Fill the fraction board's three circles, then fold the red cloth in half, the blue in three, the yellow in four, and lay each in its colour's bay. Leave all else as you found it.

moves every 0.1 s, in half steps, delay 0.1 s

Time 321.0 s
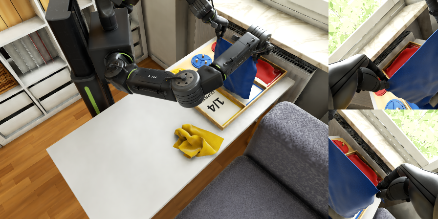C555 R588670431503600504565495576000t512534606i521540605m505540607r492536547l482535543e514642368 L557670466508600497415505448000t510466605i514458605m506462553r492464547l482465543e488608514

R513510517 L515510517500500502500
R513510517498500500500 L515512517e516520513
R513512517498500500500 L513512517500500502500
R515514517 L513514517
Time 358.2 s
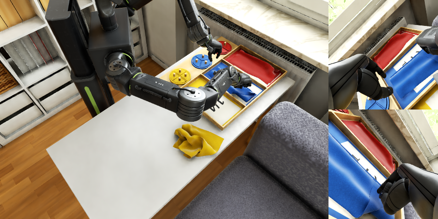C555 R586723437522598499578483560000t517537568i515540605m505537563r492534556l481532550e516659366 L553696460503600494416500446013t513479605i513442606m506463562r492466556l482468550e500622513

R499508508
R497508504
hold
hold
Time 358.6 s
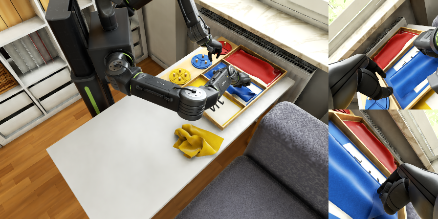C555 R586725438522598499578483560000t517537568i515540605m505537563r492534556l481532550e517661367 L553696460503600494416500446013t513479605i513442606m506463562r492466556l482468550e500622513

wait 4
R498500502
hold
R498502502
hold
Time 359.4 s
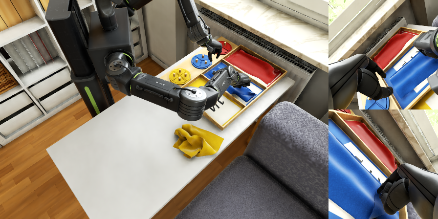C555 R586725438522598499578483560000t517537568i515540605m505537563r492534556l481532550e517661367 L553696460503600494416500446013t513479605i513442606m506463562r492466556l482468550e500622513

R498502502
hold
R498502502
hold
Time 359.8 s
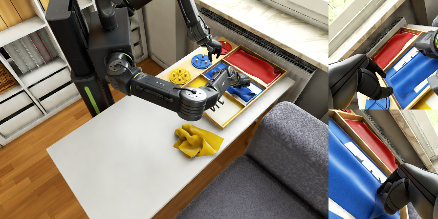C555 R586726438522598499578483560000t517537568i515540605m505537563r492534556l481532550e517661367 L553696460503600494416500446013t513479605i513442606m506463562r492466556l482468550e500622513

R498502502
R500502502
hold
R498502500
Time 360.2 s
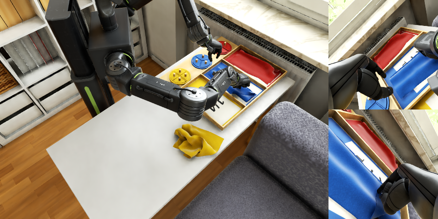C555 R586726439522598499578483560000t517537568i515540605m505537563r492534556l481532550e517662367 L553696460503600494416500446013t513479605i513442606m506463562r492466556l482468550e500622513

R498502500
R498504500
hold
R498506500
R498498502
hold
Ri499501500
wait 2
Ri499502501
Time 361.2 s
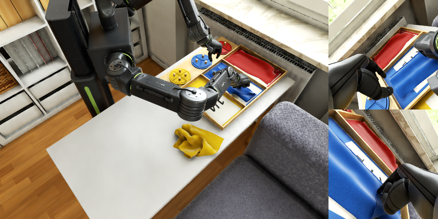C555 R586727439522598499578483560000t517537568i515539604m505537563r492534556l481532550e517662367 L553696460503600494416500446013t513479605i513442606m506463562r492466556l482468550e500622513

hold
R498500502
R500502500
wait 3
R500502498
R501502496
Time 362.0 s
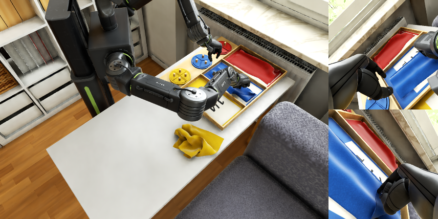C555 R586727438522598499578483560000t517537568i514540605m505537563r492534556l481532550e517662367 L553696460503600494416500446013t513479605i513442606m506463562r492466556l482468550e500622513

R503502494
R503502492
R503502492
R503502492
